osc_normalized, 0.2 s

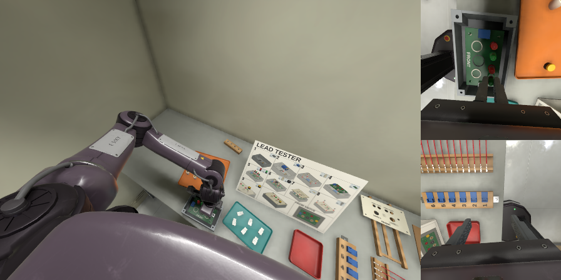R 134 -447 162, 0 0 -100, -99 12 0, 80. L 286 81 64, 0 0 -100, 99 -11 0, 11. Base. Head 20 50. Camera 125 24 756, 60 22 -77, 34 -94 0

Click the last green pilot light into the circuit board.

[0.000, 0.000, 0.000, 0.000, 0.000, 0.000, -0.46, 0.003, 0.000, -0.052, 0.000, 0.000, 0.000, 0.87, 0.000, 0.000, 0.000, 0.000, 0.000]
